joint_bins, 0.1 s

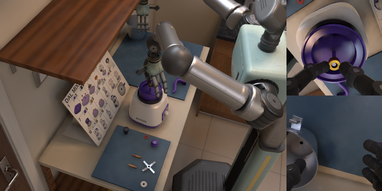R joints 108 47 -136 45 -74 31 -13, 589 -595 174, 0 0 -100, -19 98 0, 82, tips 0 -51 145, 23 49 147, 0 49 147, -23 49 147. L joints 117 1 -110 95 -68 25 -41, 476 -63 231, 0 -1 -100, 70 -71 1, 12, tips 0 16 144, 23 -77 145, 0 -14 145, -23 -78 145. Torso joints 811. Base. Camera 427 989 1291, 5 -67 -74, -99 -13 5

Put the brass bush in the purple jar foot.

128 128 128 128 128 128 128 167 128 128 128 128 128 128 128 128 128 128 128 128 125 128 126 128 130 125 128 1 128 128 128 128 128 128 128 128 128 128 128 128 128 128 128 128
